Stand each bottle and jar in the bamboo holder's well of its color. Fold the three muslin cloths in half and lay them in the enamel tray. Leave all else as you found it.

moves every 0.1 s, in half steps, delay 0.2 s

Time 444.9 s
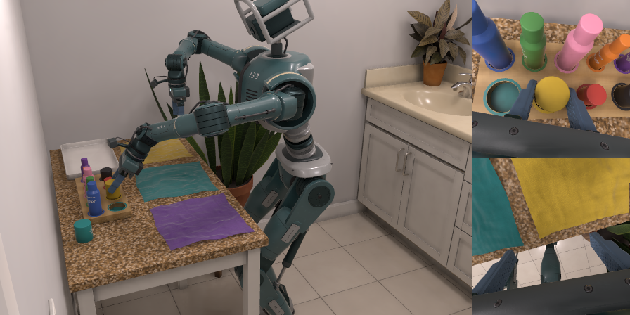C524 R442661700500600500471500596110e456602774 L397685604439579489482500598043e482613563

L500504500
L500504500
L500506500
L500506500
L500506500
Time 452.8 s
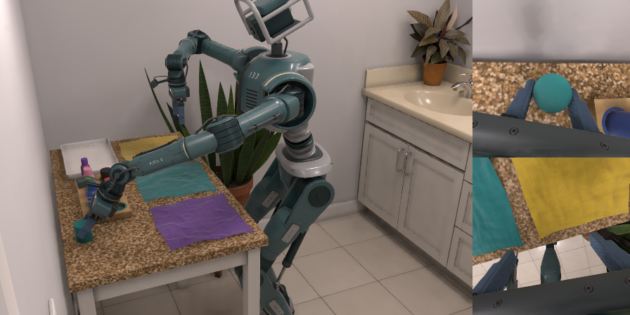C524 R442661700500600500471500596110e456602774 L387692551439579491486500599048e491621554

L500500500500500500497
hold
L500500500500500500497
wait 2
L500496500
L500488500
L500476500
L501466502
L506458504
L514454508
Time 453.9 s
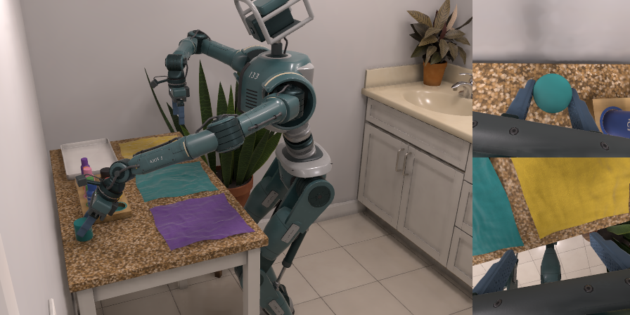C524 R442661700500600500471500596110e456602774 L387689551439579491486500599048e491620554

L531462514500498500500
L546474525500496500500e538470477
L555486533500494500500e538476477
L556494541500494500500e539486479
L554498548500492500500e532492484
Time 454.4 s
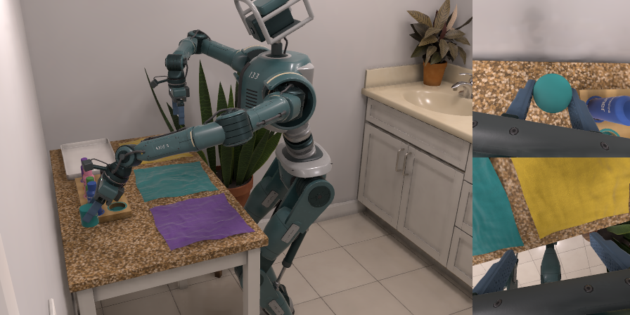C524 R442661700500600500471500596110e456602774 L393680554439579490484500599048e498614549

L546500555500492500500e522496490
L530498563501492502500e504496499
L515500567500494500500e486498508
L500502568500496500500e470498516
L492504565e463498520
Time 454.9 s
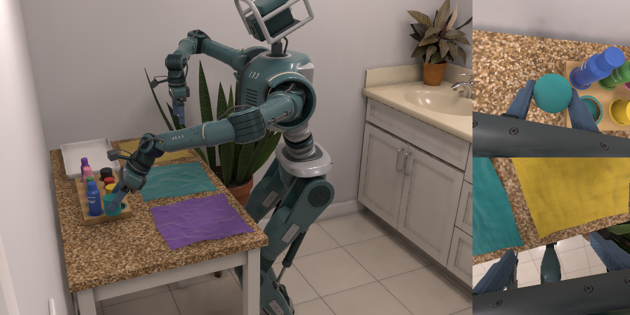C524 R442661700500600500471500596110e456602774 L406679567439578486478500597048e505611546

L488506560502498499500e462498523
L486510552e460500526
L488516537500500500500
L493522522
L497522510
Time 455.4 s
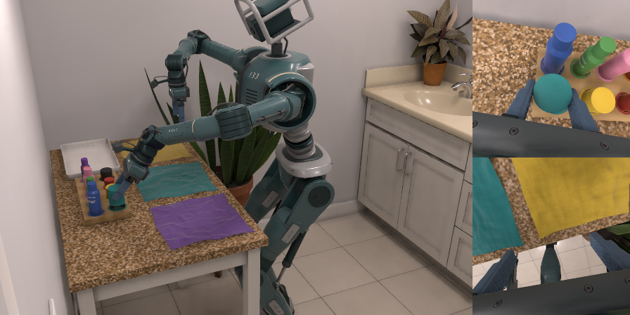C524 R442661700500600500471500596110e456602773 L405680584440579485475500597048e496611551

L500516504
L500506500
hold
hold
hold
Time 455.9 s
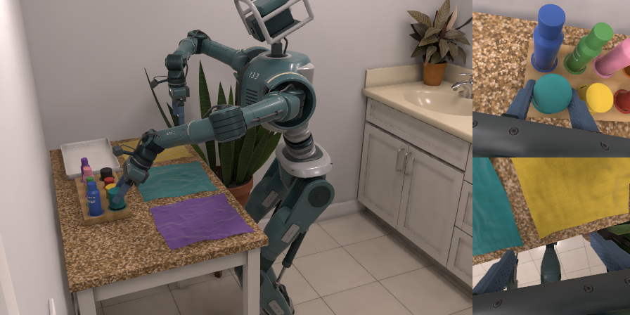C524 R442661700500600500471500596110e456602773 L404684587440578485476500597048e493613553

L498500501
hold
L498502501
hold
L500502500
L500504500
L500504500
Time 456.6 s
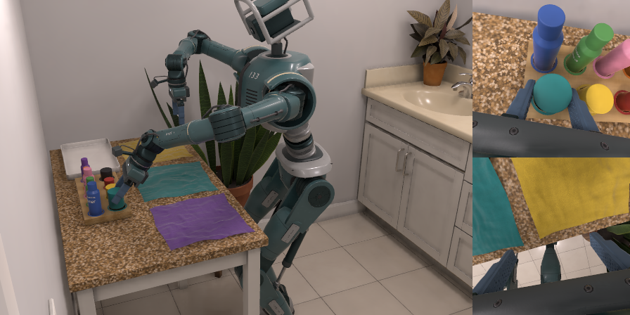C524 R442661700500600500471500596110e456602774 L403685587440578485476500597048e493613553

L500504500
hold
L500504500
L500504500
L500504500
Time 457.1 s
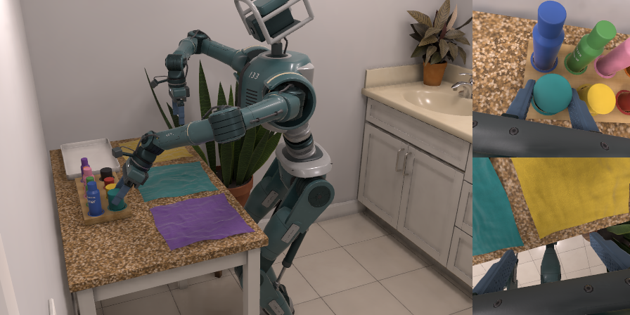C524 R442661700500600500471500596110e456602774 L403686587440578485476500597048e492614553

L500504500
L500506500
L500508500
L501506502
L501506502
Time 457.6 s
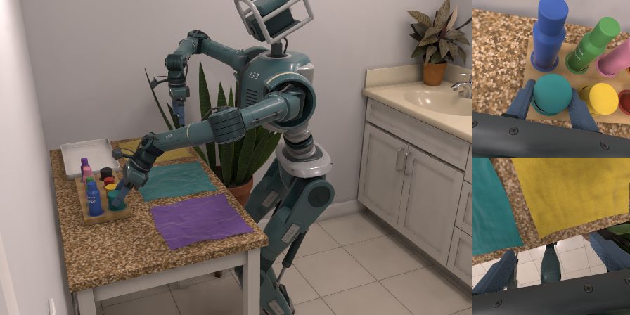C524 R442661700500600500471500596110e456602774 L403687587440578485475500597048e492614553

L500506500
L500506500
L500504500
L500502500
L500502500
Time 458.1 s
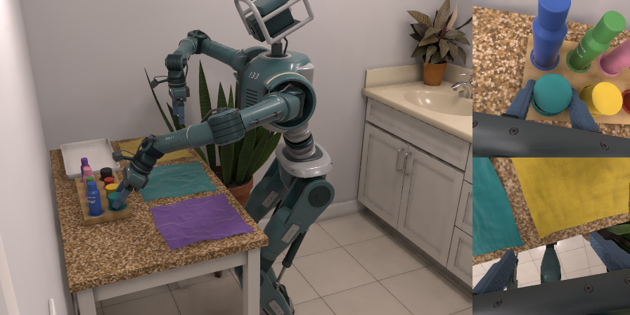C524 R442661700500600500471500596110e456602774 L403689587440578485476500597048e492615554

hold
L500504500
hold
L500500500
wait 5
L500500500500500500508
hold
hold
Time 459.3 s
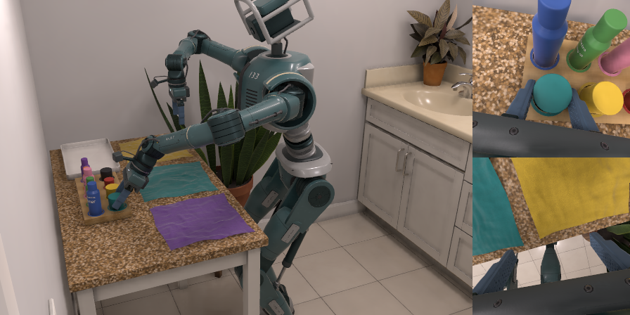C524 R442661700500600500471500596110e456602774 L403689587440579485476500597048e492616554

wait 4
R499500498 L502498499
R500500494 L503496501
R499500492 L504494500
R498500490 L505492502
R498500488500502500500 L507490502
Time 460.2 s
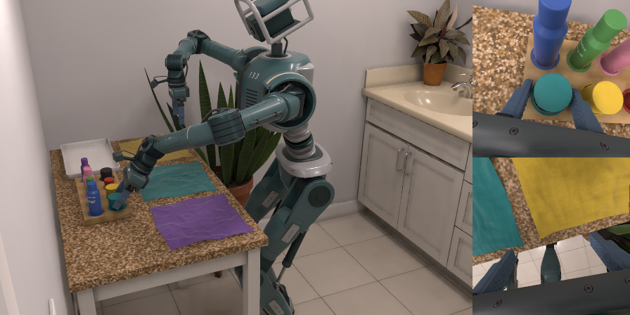C524 R442661699500600500471500596110e456602773 L403689587440578485476500597056e492616553

R499500485 L507488502
R498500484500502500500 L509488501
R497502482500504500500 L510486503
R498502477500504500496 L510484503
R497502475500506500500 L512482504
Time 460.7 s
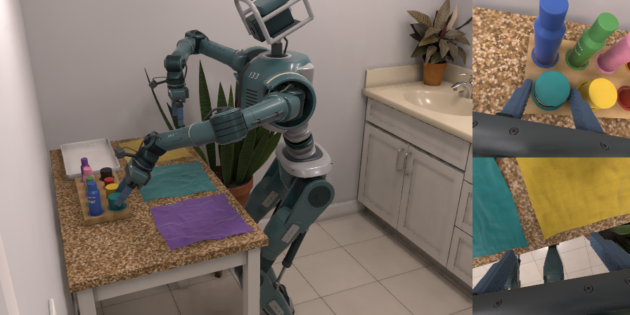C524 R441661696500600500472500596110e454601770 L405686587440579485476500597056e493614552

R497502475500508500497 L514482503
R499502475500510500500 L514480503
R498502473500512500497 L512478504
R498504471500514500500 L515478505499502498500
R499506470500516500495 L517478504499504498500
